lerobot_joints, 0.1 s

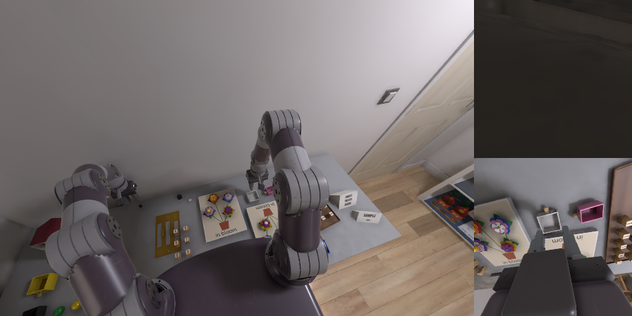R joints 9 35 30 97 0 18 -8, 420 -246 111, -1 0 -100, -3 -100 0, 38. L joints 19 59 27 51 0 44 -19, 542 358 83, 0 0 -100, -1 -100 0, 30. Torso joints 815. Base. Head -17 50. Camera 18 -22 867, 61 -19 -77, -30 -96 0
{"right_j1.pos": 9.2, "right_j2.pos": 35.3, "right_j3.pos": 29.9, "right_j4.pos": 97.4, "right_j5.pos": 0.0, "right_j6.pos": 17.9, "right_j7.pos": -7.6, "right_grip.pos": 40, "left_j1.pos": 19.3, "left_j2.pos": 58.5, "left_j3.pos": 26.9, "left_j4.pos": 50.6, "left_j5.pos": -0.4, "left_j6.pos": 43.9, "left_j7.pos": -19.3, "left_grip.pos": 32, "t1.pos": 815.0, "forward.pos": 0.0, "left.pos": 0.0, "turn_left.pos": 0.0, "pan.pos": -17.2, "tilt.pos": 49.8}

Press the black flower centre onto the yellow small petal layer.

{"right_j1.pos": 9.1, "right_j2.pos": 35.3, "right_j3.pos": 29.9, "right_j4.pos": 97.4, "right_j5.pos": 0.0, "right_j6.pos": 17.9, "right_j7.pos": -7.6, "right_grip.pos": 40, "left_j1.pos": 19.3, "left_j2.pos": 62.9, "left_j3.pos": 26.4, "left_j4.pos": 48.1, "left_j5.pos": -0.4, "left_j6.pos": 42.3, "left_j7.pos": -19.3, "left_grip.pos": 32, "t1.pos": 815.0, "forward.pos": -0.1, "left.pos": -0.2, "turn_left.pos": 0.0, "pan.pos": -17.1, "tilt.pos": 49.8}
